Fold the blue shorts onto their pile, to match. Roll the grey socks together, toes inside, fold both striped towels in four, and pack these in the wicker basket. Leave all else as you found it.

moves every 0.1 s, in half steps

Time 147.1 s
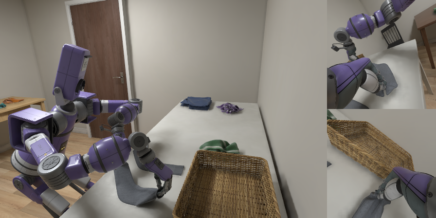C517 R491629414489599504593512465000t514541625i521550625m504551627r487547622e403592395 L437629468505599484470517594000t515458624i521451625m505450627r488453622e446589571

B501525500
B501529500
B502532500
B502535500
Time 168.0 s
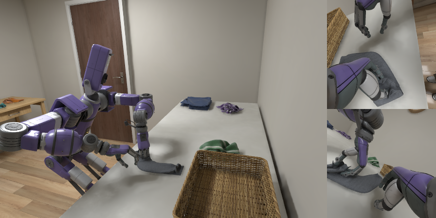C517 R451630463540591505590459513036t515521625i521572625m504573625r487573621e344574430 L459641505488590541474457587028t515474624i521432626m504432625r488432622e464583581

hold
hold
hold
hold
L501500496494500499500t500501500i500499500m500499500r500499500
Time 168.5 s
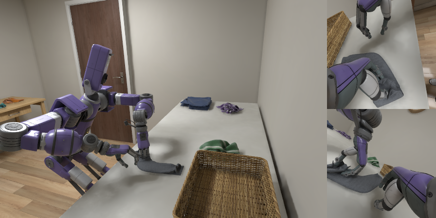C517 R451630463540591505590459513036t515521625i521572625m504573625r487573621e344573430 L459641505489591539474459588027t515474624i521432626m504432625r488432622e464583583

L503498493487500496500t500507500i500494500m500493500r500493500
L504496491479500494500t500512500i500488500m500488500r500488500
L504492489474500492500t500511500m500489500
L503490493472500491500
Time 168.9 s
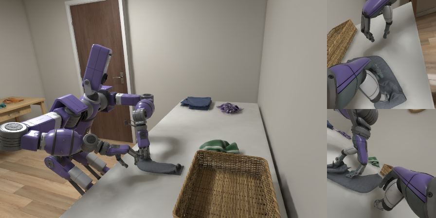C517 R451630463540591505590459513036t515521625i521572625m504573625r487573621e344574430 L460640503492596526473473592047t515484624i521422626m504422625r488421622e465585587

L500490498470500491500
L498486502470500491500
L499482504470500491500
L497478507470500491500e499508551
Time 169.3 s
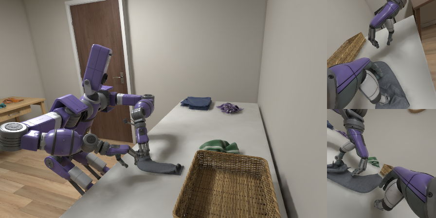C517 R451630463540591505590459513036t515521625i521572625m504573625r487573621e344573430 L460637502499600505471495596052t515487624i521420626m504420625r488420622e465588597

L497476509472500493500
L498478511477500494500
L497482509481500495500
L497486507485500497500
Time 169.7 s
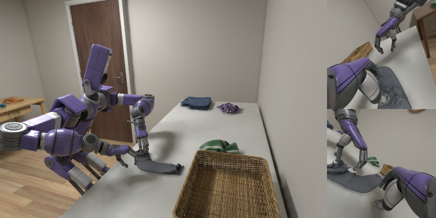C517 R451630463540591505590459513036t515521625i521572625m504573625r487573621e344573430 L459633503504599488472513595052t515487624i521420626m504420625r488420622e465590607

L499490504491500497500
L501496504496500499500
hold
L500500500
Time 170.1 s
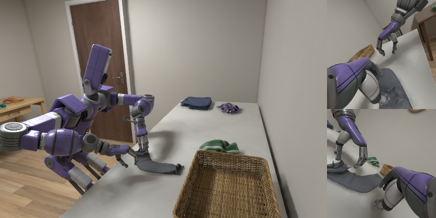C517 R451630463540591505590459513036t515521625i521572625m504573625r487573621e344573430 L459631504505598483472517594052t515487624i521420626m504420625r488420622e464591609

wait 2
L497500507
L495500515498502498500
L494500525496504499500
L491502530493504497500
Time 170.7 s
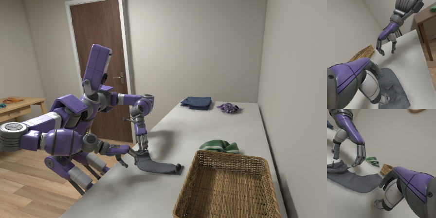C517 R451630463540591505590459513036t515521625i521572625m504573625r487573621e344573430 L458631506505598482473519594052t515487624i521420626m504420625r488420622e464592612

L492504532491506497500
L489508530491506497500
L492518524494504499500
L494528511496502499500
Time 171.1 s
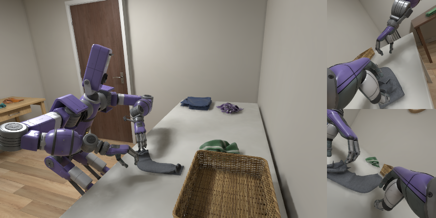C517 R451630463540591505590459513036t515521625i521572625m504573625r487573621e344573430 L457633512506597476477525594052t515487624i521420626m504420625r488420622e461595621

L499536504
L500536502498500500500
L500532502
L500528500e496510501
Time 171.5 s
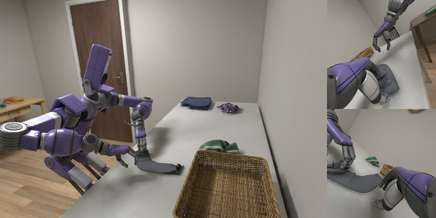C517 R451630463540591505590459513036t515521625i521572625m504573625r487573621e344573430 L456640513506596475477526594052t515487624i521420626m504420625r488420622e459600622

L500520500
L500514500
hold
L500504500
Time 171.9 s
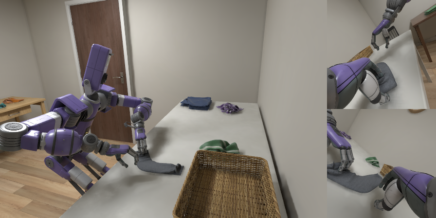C517 R451630463540591505590459513036t515521625i521572625m504573625r487573621e344573429 L456643513506597475477526594051t515486624i521420626m504420625r488420622e459601623

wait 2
L500504498t500498500i500502500m500502500r500502500
L501506496498500498500t500495500i500505500m500505500r500505500
L501506496496500499500i500505500
L501506496496500499500i500506500m500505500r500505500
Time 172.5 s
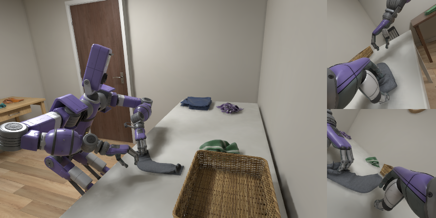C517 R451630463540591505590459513036t515521625i521572625m504573625r487573621e344573429 L456643512507596473477527593044t515483624i521424626m504424625r488424622e459601622

L501506496496500499500t500496500i500506500m500505500r500505500
L501506496494500499500t500496500i500506500m500505500r500505500
L503506495t500496500i500506500m500505500r500505500
L503506495496500499500t500496500i500506500m500505500r500505500
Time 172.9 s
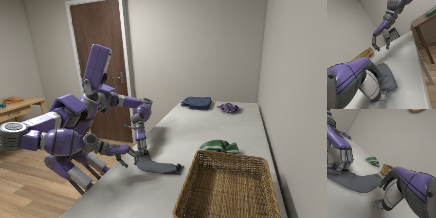C517 R451630464540591505590459513036t515521625i521572625m504573625r487573621e344573429 L457643512507595471478530593033t515479624i521431626m504430625r488430622e458603623

L501504494496500499500t500496500i500506500m500505500r500505500
L501504496496500499500i500506499m500505500r500505500
L501504496496500499500t500496500i500506499m500505500r500505500
L503504495496498499500i500506500m500505500r500505500
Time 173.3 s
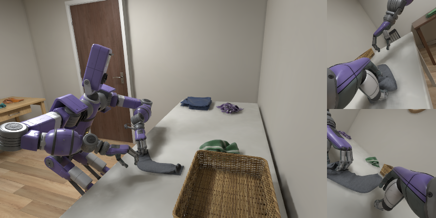C517 R451630463540591505590459513036t515521625i521572625m504573625r487573621e344573429 L457643511508595468478533592023t515475624i521439625m504436625r488436622e458604623

L501504496496498499500t500496500m500505500r500505500
L501504496496500499500t500497500i500504500m500505500r500505500
L501502496496500499500t500497501i500506500m500505500r500505500
L503502495496500499500t500497501i500506500m500505500r500506500
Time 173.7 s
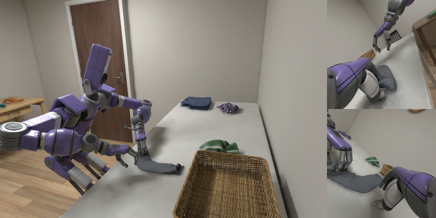C517 R451630463540591505590459513036t515521625i521572625m504573625r487573621e344573429 L457643510509594466478535591014t515471624i521444626m504442625r488442622e457606623

L501502496496500499500t500496500i500506500m500505500r500506500
L501504496496500499500t500494500i500507499m500505500r500506500
Lt500493500i500507499m500505500r500506500
Li500506498m500506500r500506499
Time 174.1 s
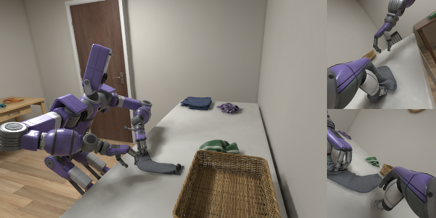C517 R451630463540591505590459513036t515521625i521572625m504573625r487573621e344573429 L457643509509593464478538590004t515468625i521449626m504447626r488449622e456607623

Lt500493499m500506499r500505499
Lt501489497i499505498m500503498
Lt503473490i498514494m501507496
Lt505460481i497522489m501511494
Lt506456477i496525487m501513493
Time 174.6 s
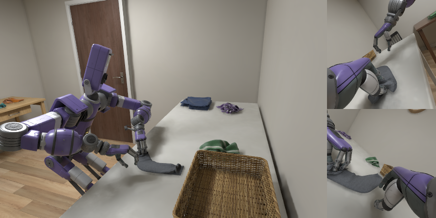C517 R451630463540591505590459513036t515521625i521572625m504573625r487573621e344573429 L457643509509593464478538590001t515467625i523452625m504450625r488452621e456607623

Li495524487
hold
hold
Lt505457477
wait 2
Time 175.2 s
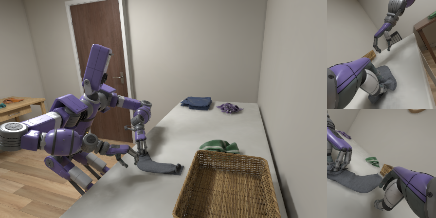C517 R451630463540591505590459513036t515521625i521572625m504573625r487573621e344573429 L457643509509593464478538590000t515466625i522451625m506451625r488453621e456607623

L502496498505500503500
L503490493513500504500
L504482491519500505500
L506476489525500506500
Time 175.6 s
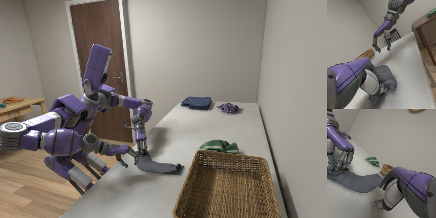C517 R451630463540591505590459513036t515521625i521572625m504573625r487573621e344573429 L458642508507595471477530593000t515466625i521451625m506451625r488453621e459602619

L506478489528500507500
L504480487530500507500
L504484487530500507500
L505484485530500507500
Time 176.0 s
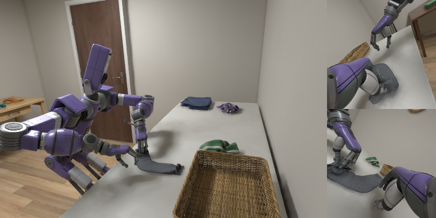C517 R451630463540591505590459513036t515521625i521572625m504573625r487573621e344573429 L459638507502600491476509597000t515466625i521451625m506451625r488453621e464592609

L505486485528500507500e510456445
L503488485528500507500e508454442
L504490487528500507500e504462442
L504492487530500507500
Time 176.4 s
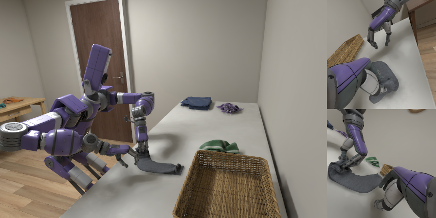C517 R451630463540591505590459513036t515521625i521572625m504573625r487573621e344574430 L459635505497599511476488596000t515466625i521451625m506451625r488453621e466583597

L504492487525500506500
L502496487521500504500
L502498489517500503500
L501500494513500502500
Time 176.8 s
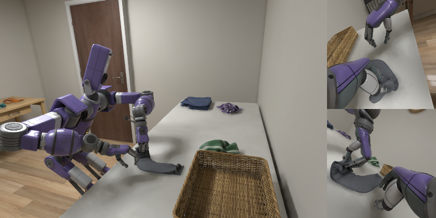C517 R451630463540591505590459513036t515521625i521572625m504573625r487573621e344573430 L460634503493596527477472593000t515466625i521451625m506451625r488453621e465580587

L500500498506500501500
hold
hold
L502500498
L503500493504500501500
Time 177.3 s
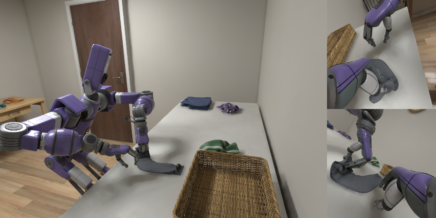C517 R451630463540591505590459513036t515521625i521572625m504573625r487573621e344573430 L460634502493595530477469592000t515466625i521451625m506451625r488453621e465579585

L504502489511500504500
L505504483519500505500
L506506477523500504500
L506506475525500506500
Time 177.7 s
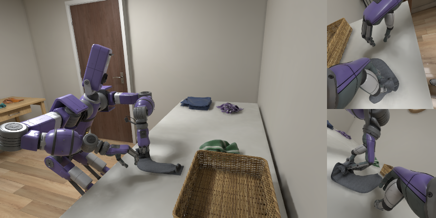C517 R451630463540591505590459513036t515521625i521572625m504573625r487573621e344573430 L461635500490591541478458588000t515466625i521451625m506451625r488453621e463578576

L506506477525500506500
L507512481525500506500
L505518481523500506500
L505522483521500506500
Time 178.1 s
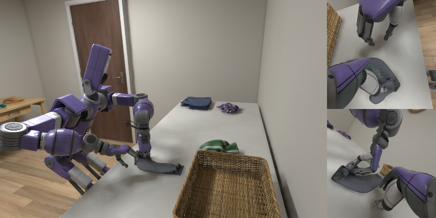C517 R451630463540591505591459513036t515521625i521572625m504573625r487573621e344573430 L462637496486581556481442579000t515466625i521451625m506451625r488453621e457579561

L504520487519500503500
L503516491514500501500
L501514494508500501500
L499508496504500501500
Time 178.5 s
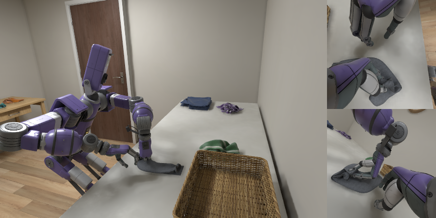C517 R451630463540591505590459513036t515521625i521572625m504573625r487573621e344573430 L462640494484575564482434573000t515466625i521451625m506451625r488453621e451581552

hold
hold
hold
L504500497491500497500t505460480i497521489m499509494r500498501
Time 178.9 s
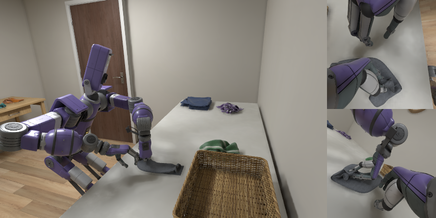C517 R451630463540591505590459513036t515521625i521572625m504573625r487573621e344573430 L462640494484574565482433572000t515466625i521451625m506451625r488453621e450582552

L503500495485500495500t502478491i499503498m498498498r499491501
L503498495481500495500t500500498i500488500m498486500r500484501
L501498496481500495500t500509500i500483501m498482501r500482500
L503500495481500495500t500513500i500480500m498483500
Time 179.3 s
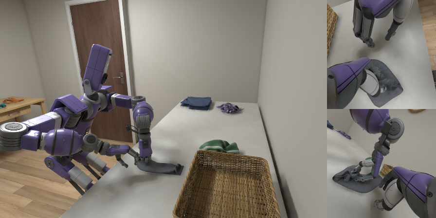C517 R451630463540591505590459513036t515521625i521572625m504573625r487573621e344573430 L463640492487582556480443580009t515465623i521442626m505440625r487439622e455582558

L501500494481500495500i500488499m499491500r500493499
L503500493481500495500t500504500i500497499m499498500
L501500494481500497500
L503500493481500497500m500501500
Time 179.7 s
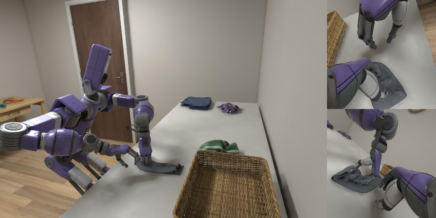C517 R451630463540591505590459513036t515521625i521572625m504573625r487573621e344573430 L463641491489589544479455587029t515475624i521431625m504431625r487432621e458582564

L503500491481500495500t500495500r500504500
L504500489481500495500t500490498i499502499m501502499
L502498489483500495500t501488497i499504499
L503498493489500498500t500493498i500503499
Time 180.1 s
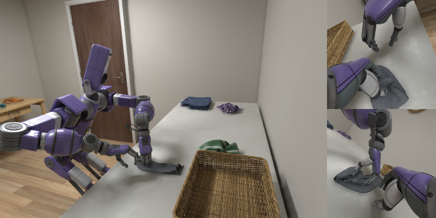C517 R451630463540591505590459513036t515521625i521572625m504573625r487573621e344573430 L464641488493595532477467592019t516467623i521433624m504433624r487435621e460584570

Lt500499500i500501500
Lt499503502i500498501r500501500
Lt500504502m500499501
Lt500503501m500500501
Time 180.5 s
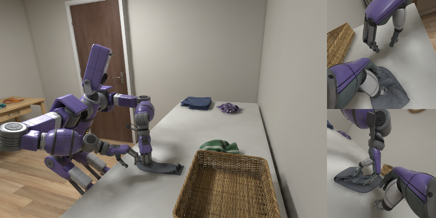C517 R451630463540591505590459513036t515521625i521572625m504573625r487573621e344573430 L464641488493595530478469592019t515467624i521433625m504433624r487436621e461584570

Lt500501500r500502500
Li500501500m500501500
Lt500501500
hold
L500500500498500498500i500499500
L500496498493498497500t500506501i500495500m500496500r500494501
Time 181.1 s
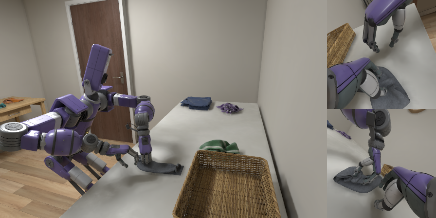C517 R451630463540591505590459513036t515521625i521572625m504573625r487573621e344573430 L464641488493595529477470593021t515469624i521433625m504434625r487438621e461584570

L502492498487496496500t500513501i500489500m500490500r500486501
L504488497481492495500t500517500i500488500m500487500r500486500
L502486498477490494500t500513500i500491500r500489500
L500484500476490492500r500492499
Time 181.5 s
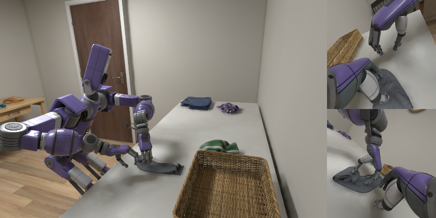C517 R451630463540591505590459513036t515521625i521572625m504573625r487573621e344573430 L465638487496599515471484594049t515485624i521421625m504421625r487423622e463585576

L500484502476488492500r500495500
L499482506476486492500e509498539
L497482509478484492500
L496482511480484491500
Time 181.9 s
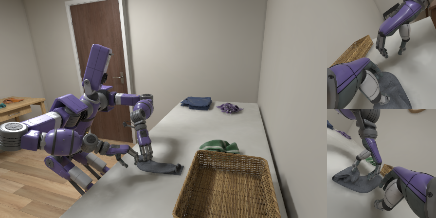C517 R451630463540591505590459513036t515521625i521572625m504573625r487573621e344573429 L465634487502600499461502592052t515487624i521420625m504420625r487419622e464584584

L496482513480484491500
L497482515482486493500
L497484515485488495500
L498488513489490496500
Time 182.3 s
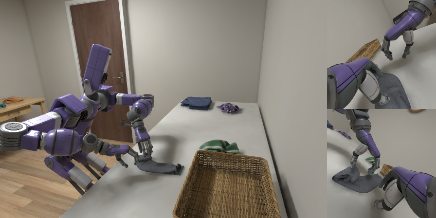C517 R451630463540591505590459513036t515521625i521572625m504573625r487573621e344573429 L464631490507599487453515587052t515487624i521420625m504420625r487419622e465586591

L497494509493494495500
L499498504
L500500502498500500500
hold
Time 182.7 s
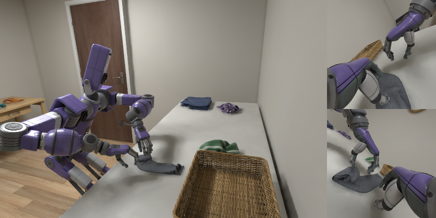C517 R451630463540591505590459513036t515521625i521572625m504573625r487573621e344573429 L464630490509598484451518585052t515487624i521420625m504420625r487419622e465588593

L500500500
R502500498 L498500502t500495500i500504500m500504500r500504500
R506500489500496500500 L496500509500504500500t500489500i500509500m500509500r500510500
R513498479500490502500 L493500518500508498500t500493500i500503500m500501500r500506500
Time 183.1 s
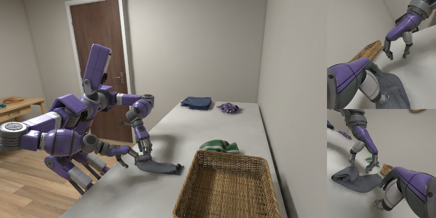C517 R452630462540591506590460514036t515521625i521572625m504573625r487573621e345573429 L463630492508598484453518586040t515480625i521426625m504426625r487425622e465588594

R519496470500486502500 L492502526498514498500t499500500m500501500r500502500
R522496466500484500500 L491502528498516498500t500498500i500503500m500504500r500503500
R523496467500486500500e520486496 L492504526498514500500t500496500m500505500r500504500
R521496472500490498500e522486496 L493504518498512500500t500495500m500505500e500494524
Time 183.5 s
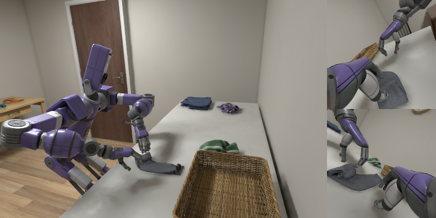C517 R456629456538592510589460523036t515521625i521572625m504573625r487573621e348570429 L462631497507598482462520590034t515477625i521429625m504429625r487429622e465588601

R520498474500492498500e518500497 L494504513500510500500t500494499i500503500r500502500
R518500476500492500500e513518496 L496502513500510498500t501481495i500511498m500506499
R524498473500486500500 L495506515498510500500t500496499i500502500m500501500
R531500468500482500500 L495510517498512500500t501488497i500507499m500504499
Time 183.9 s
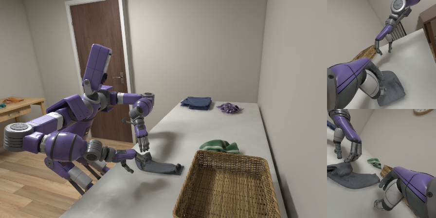C517 R461629450538592513586460530036t515521625i521572625m504573625r487573621e351574428 L460632500507598480469521593017t515466622i521435625m504432625r487430622e465587605

R538502465500478498500 L497522517498512498500t499510502i500495501m500498500
R540504462500476500500 L498532513498510498500
R537504467500478500500 L497540509498508500500
R530504474500482500500 L499540504t500505501
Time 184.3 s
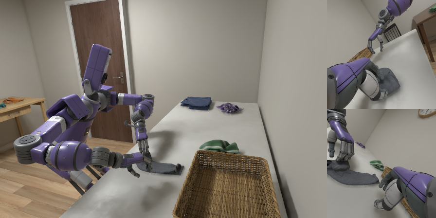C517 R469630444535591520581460543036t515521625i521572625m504573625r487573621e359587427 L460638502506597478475522594028t515474624i521431625m504431625r487430622e464591609

R521504482500486498500 L500534502
R514502487500490498500 L500526498
R507502493 L500516498
hold
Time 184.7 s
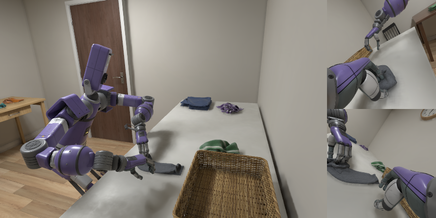C517 R471630441535591522577459548036t515521625i521572625m504573625r487573621e365593427 L460643502506597478475522594030t515475624i521431625m504431625r487430622e464595609

hold
Lm499500501
L500502500t500496500i500503500m499502501r500504500
L500504500t500495500i500505500m500504500r500506500
Lm500505500
L502504498502500500500t500496500i500505500m500505500r500506500
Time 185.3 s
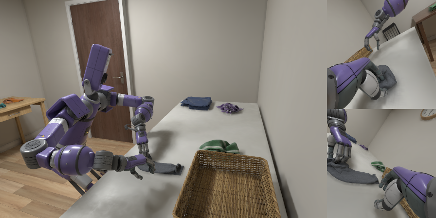C517 R471630441535591522577459548036t515521625i521572625m504573625r487573621e365592427 L460643502506597478475523594022t515472624i521434625m504434625r487435622e463595609

L502504498504500501500t500496500i500505500m500505500r500506500
L502504498t500496500i500505500m500505500r500506500
L502502498504500501500t500496500i500506500m500506500r500506500
L501504496506500501500t500496500i500507500m500505500r500506500
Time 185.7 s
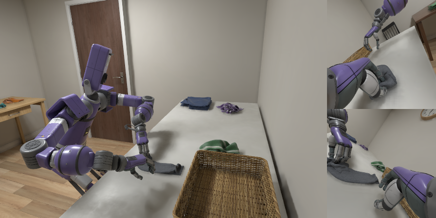C517 R471630441535591522577459548036t515521625i521572625m504573625r487573621e365592427 L460643501505598480475521595014t515468624i521438626m504439626r487442622e464594608

L501504496507500503500t500495500i500507500m500506500r500506500
L499506496507500503500t500495500i500508499m500506499r500506499
L500506498t500494500i500509499m500506500r500506499
L500506498506500501500t500493499i500509498m500506499r500506499
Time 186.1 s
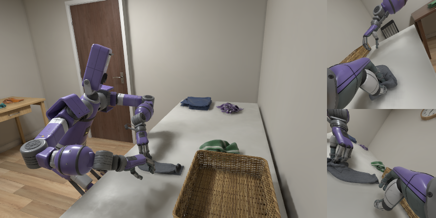C517 R471630441535591522577459548036t515521625i521572625m504573625r487573621e365592427 L460643500504599484475517595006t515466625i521444627m504444626r487448622e464593606

L502508498507500503500t500492499i500504499m500506499
L501508496507500503500t501487496i499510497m501505498
Lt503471489i498517493m501508496
L500508500504498501500t505458478i498526488m501512493
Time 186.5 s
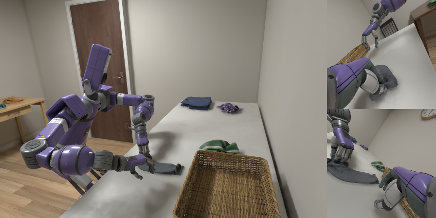C517 R471630441535591522577459548036t515521625i521572625m504573625r487573621e365592427 L461643500503599487475514596003t514465626i520447626m504446626r487452621e465591604

Lt506456476i499527486m501513493
R502500500
Li499527486
Lm501513493
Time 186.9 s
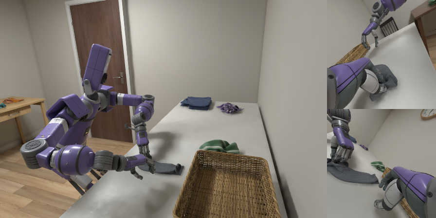C517 R471630441535591522577459548036t515521625i521572625m504573625r487573621e365593427 L461643500503599488474513596002t515464625i521448626m505447625r487452621e465591603

hold
R500500500
hold
Lt505456476
Lm496513494
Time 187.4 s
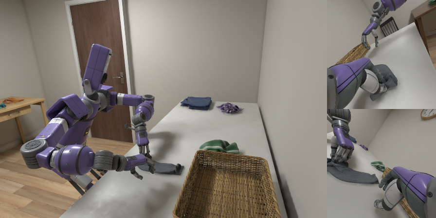C517 R471630441535591522577459548036t515521625i521572625m504573625r487573621e365592427 L461643500503599488474513596001t516464625i521448626m509447625r487452621e465591603

hold
hold
L500502498504500501500i497527486
L499496496507498503500t506455475i497528486
